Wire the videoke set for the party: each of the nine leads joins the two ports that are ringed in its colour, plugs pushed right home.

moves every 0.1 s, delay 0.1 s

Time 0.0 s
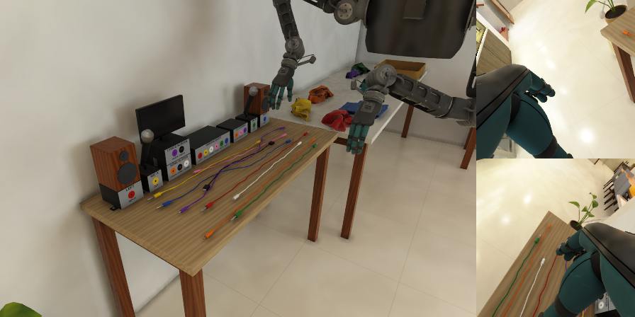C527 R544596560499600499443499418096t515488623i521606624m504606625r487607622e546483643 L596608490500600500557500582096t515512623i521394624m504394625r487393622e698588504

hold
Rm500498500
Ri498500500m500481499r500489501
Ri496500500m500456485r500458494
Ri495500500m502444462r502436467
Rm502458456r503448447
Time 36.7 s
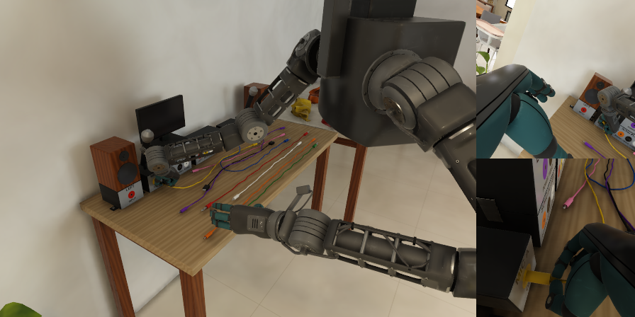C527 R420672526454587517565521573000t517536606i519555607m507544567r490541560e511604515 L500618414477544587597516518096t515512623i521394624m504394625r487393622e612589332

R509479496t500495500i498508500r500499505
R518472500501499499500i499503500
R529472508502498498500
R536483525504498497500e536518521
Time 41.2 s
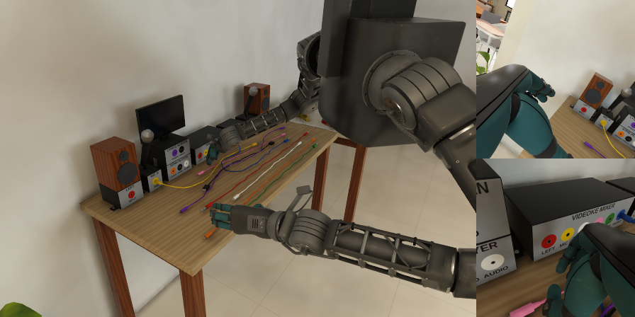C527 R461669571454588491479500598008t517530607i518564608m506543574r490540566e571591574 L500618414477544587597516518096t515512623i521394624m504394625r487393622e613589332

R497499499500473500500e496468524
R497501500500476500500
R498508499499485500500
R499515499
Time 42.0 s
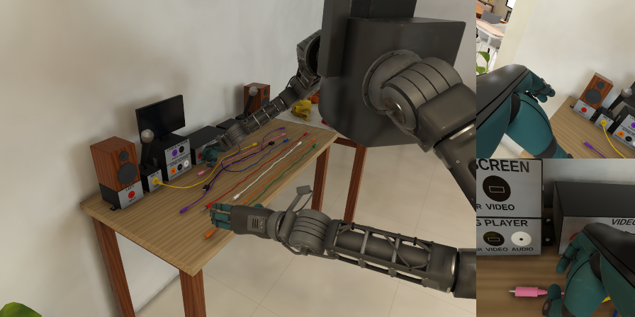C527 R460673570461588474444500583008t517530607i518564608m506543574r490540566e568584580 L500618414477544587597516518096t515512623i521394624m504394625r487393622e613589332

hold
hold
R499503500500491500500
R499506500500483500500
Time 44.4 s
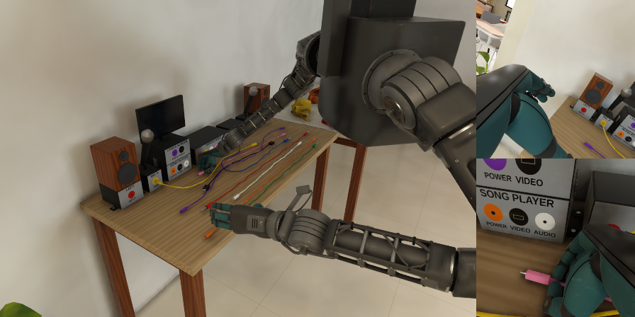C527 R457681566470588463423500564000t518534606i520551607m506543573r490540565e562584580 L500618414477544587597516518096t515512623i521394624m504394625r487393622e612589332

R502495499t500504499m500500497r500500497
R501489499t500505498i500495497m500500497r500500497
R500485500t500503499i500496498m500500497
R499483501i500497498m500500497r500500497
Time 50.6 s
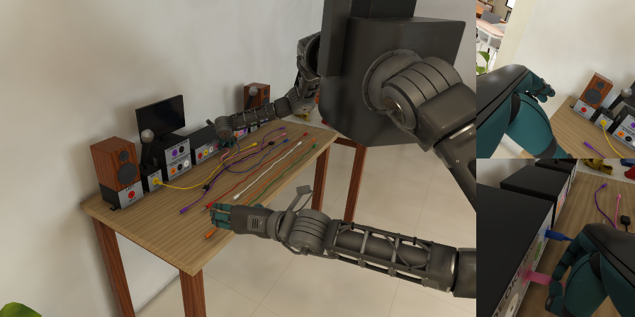C527 R478672611465591522560504580000t517535606i519552607m507544566r490542559e564596570 L500618414477544587597516518096t515512623i521394624m504394625r487393622e612589332

R502499499t500495501i498512500m499500507r500499506
R505489497t500496500m499500505r500499505
R508479494r500498503
R510473487500499500500m500500502
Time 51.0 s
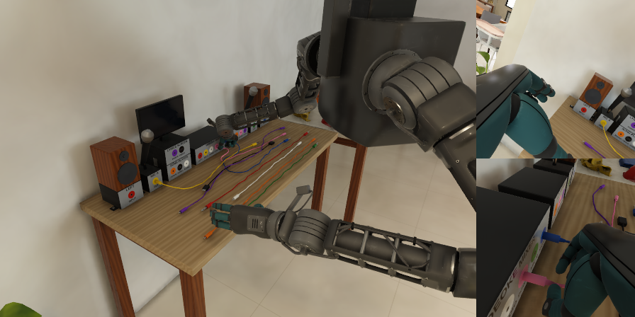C527 R480668609466591522560503580008t517530607i518564608m506543573r490541566e567595571 L500618414477544587597516518096t515512623i521394624m504394625r487393622e612589332

R510473480500496500500
R505483476500487500500i500499500e521486508
R498495475500477501500e520482510
R493502472500471501500e517482510
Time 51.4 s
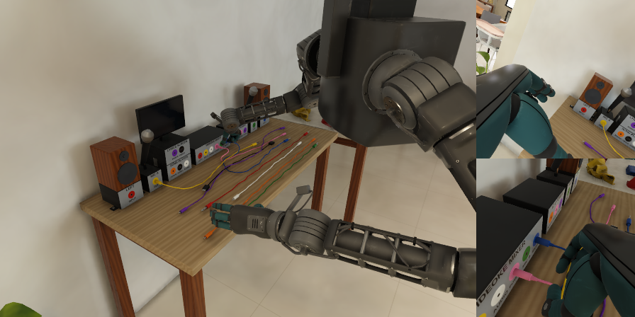C527 R482660600461591516544504589008t517530606i518564608m506543574r490540566e576589574 L500618414477544587597516518096t515512623i521394624m504394625r487393622e612589332

R491504467500470501500e514483509
R490504465500469502500e511483509
R490504465500469502500e508482510
R490503465500469501500e503483510
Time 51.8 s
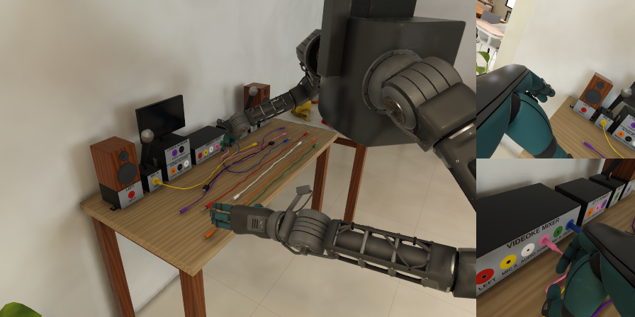C527 R478662585457590497501503600008t517530606i518564608m506543574r490540566e581582578 L500619414477544587597516518096t515512623i521394624m504394625r487393622e612589332

R489503465500469501500e499483510
R489504465499469502500e495483511
R489504465499469502500e491484511
R489503466500469502500e487485511
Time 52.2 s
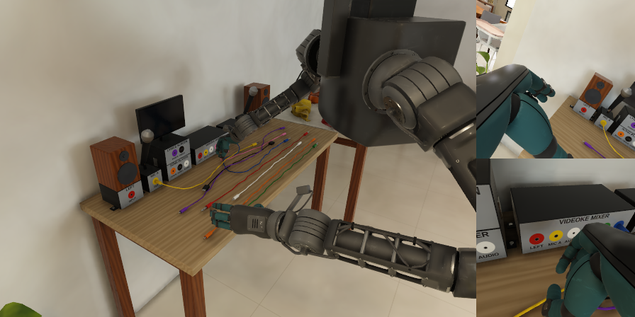C527 R474663569461589478456503590008t517530606i518564608m506543574r490540566e578575583 L500619414477544587597516518096t515512623i521394624m504394625r487393622e612589332

R488503466500470502500e482486511
R488504465499470501500
R488503465500469501500
R488503467500469501500
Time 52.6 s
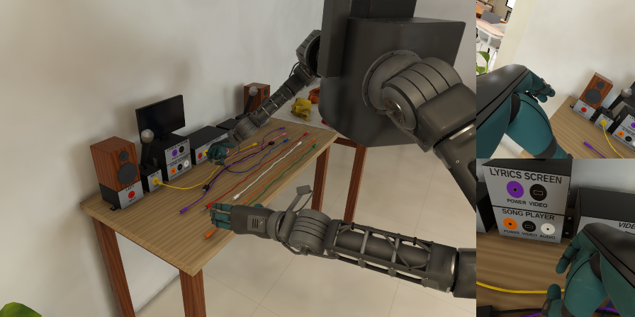C527 R469665553473589463421501561008t517530606i518564608m506543574r490540566e569570587 L500618414477544587597516518096t515512623i521394624m504394625r487393622e613589332

R489504470499471501500
R491510476499478501500
R494518483500486501500
R497523490500493501500
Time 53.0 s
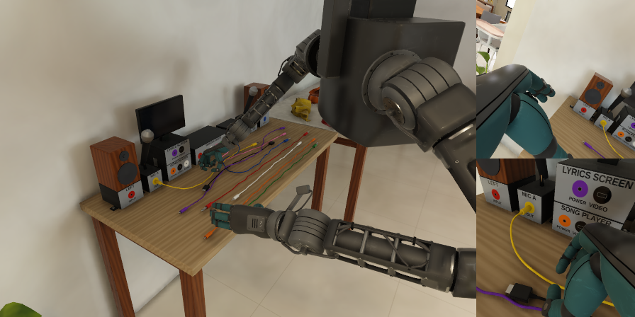C527 R466669542485589456405500532008t517530606i518564608m506543574r490540566e559570587 L500618414477544587597516518096t515512623i521394624m504394625r487393622e613589332

R499523496
R500515500
R500506500
R500501501
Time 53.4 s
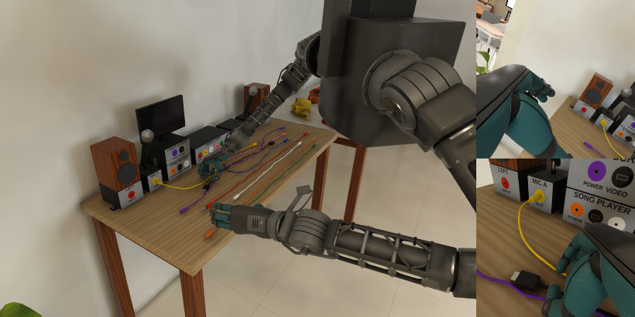C527 R466676541486588455404500529008t517530606i518564608m506543574r490540566e559576585 L500618414477544587597516518096t515512623i521394624m504394625r487393622e613589332

hold
hold
hold
R498507493500501499500t500505500i501495500
R497514486
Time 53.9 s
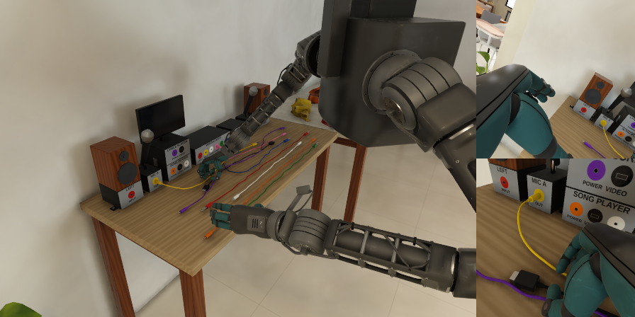C527 R466677540486589456405500530007t517531606i518563608m506543574r490540566e559577584 L500619414477544587597516518096t515512623i521394624m504394625r487393622e612589332

R497515487500501500500i501495500
R499512494500501500500t500502500i500495500
R500507499500501500500t500501500i500495500
Rt500499501i500495500
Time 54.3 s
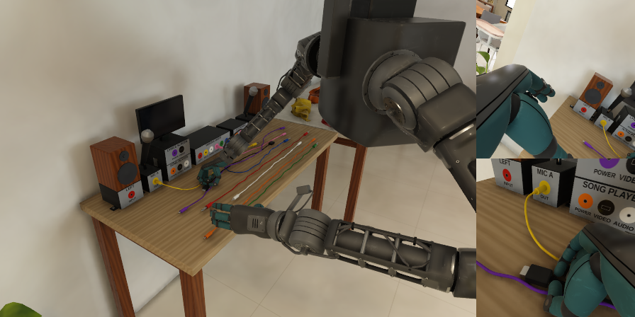C527 R465681537485588456405500531001t518534606i519557608m506543574r490540566e559582581 L500619414477544587597516518096t515512623i521394624m504394625r487393622e613589332

Rt500497500i501495500
Ri501495500
Ri501495500
Rt500499501i499500500
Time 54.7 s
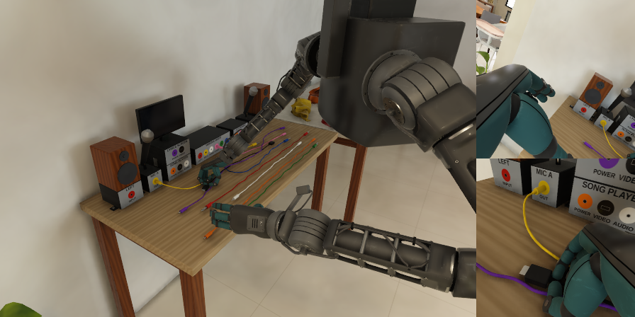C527 R464681537485589456405500532000t518533605i520551608m506543574r490540566e559583581 L500619414477544587597516518096t515512623i521394624m504394625r487393622e612589332

Rt500503500i500499499m500500499r500501499
Rt500505499i500497498m500500497r500500497
hold
R502503499t500504499i501496498m500500497r500500497
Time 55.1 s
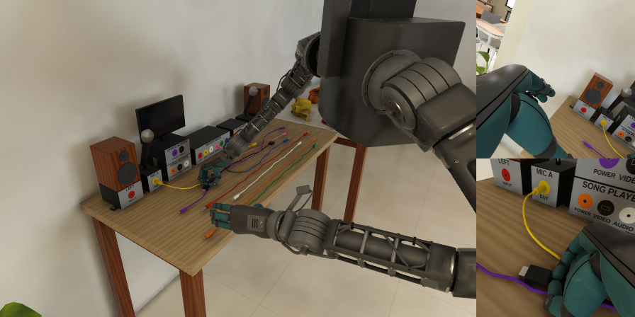C527 R464681537485589456405500532000t518535605i519551607m506543572r490540564e559583581 L500618414477544587597516518096t515512623i521394624m504394625r487393622e612589332

R502502499t500504499i501495498m500500497r500500497
R502500499m500500497
R502496499m500500497r500500497
R502490499
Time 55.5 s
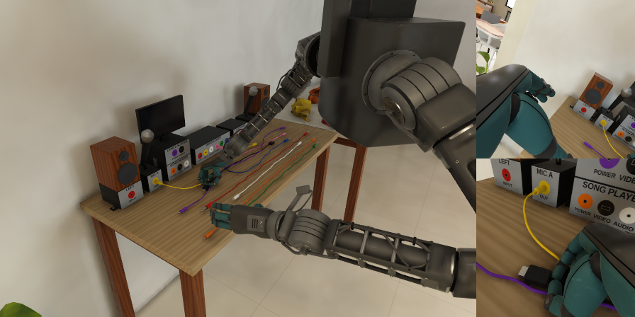C527 R465681536486589456405500532000t518535606i519551608m506544568r490540561e559582581 L500618414477544587597516518096t515512623i521394624m504394625r487393622e613589332

R500485500i501496498m500500497r500501497e497486508
R499483501t500503499m500501498r500501499
R500484500i500497498r500501500
R501490499m500500501
